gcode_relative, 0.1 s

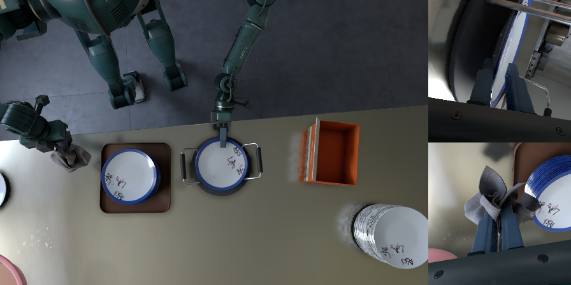R 465 -212 1030, 18 -2 -98, 8 100 -1, 7. L 575 254 844, 86 -29 -43, 40 -15 90, 16. Base. Camera 716 199 2000, -13 2 -99, 29 96 -2

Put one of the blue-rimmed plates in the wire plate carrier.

T1 G91 G1 X0.0 Y0.0 Z0.0 A0.0 B0.0 C0.0 S6.0
T2 G91 G1 X-5.7 Y2.2 Z-0.4 A1.3 B3.3 C0.0 S15.8
